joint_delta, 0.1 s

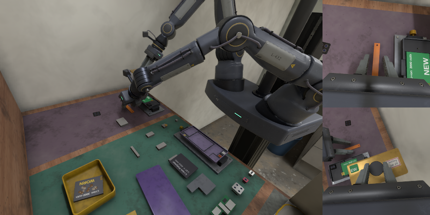R joints -6 18 -28 118 20 7 137, 489 -330 140, 56 0 -83, 0 -100 0, 32. L joints -35 82 -22 53 50 39 100, 602 -207 18, 15 -57 -81, -97 -25 0, 34. Torso joints 510. Base. Camera 736 410 423, -38 -75 -55, -91 40 9

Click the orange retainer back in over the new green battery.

R500500500500500500500468 L501500501502500499498466
